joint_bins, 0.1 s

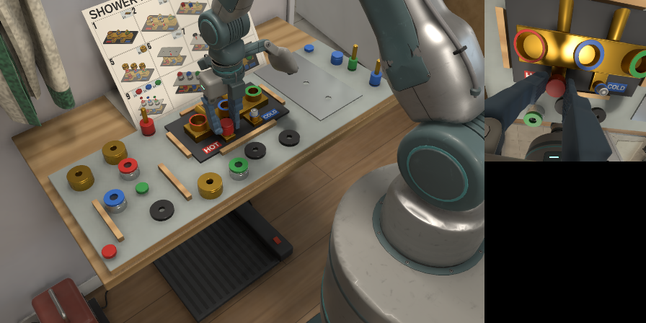R joints -6 37 115 0 28 -167, 515 52 67, -1 0 -100, -11 -99 1, 30. Torso joints 185. Camera -151 469 773, 57 -38 -73, -58 -81 -4

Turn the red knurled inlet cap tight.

127 127 129 128 128 166 57 128
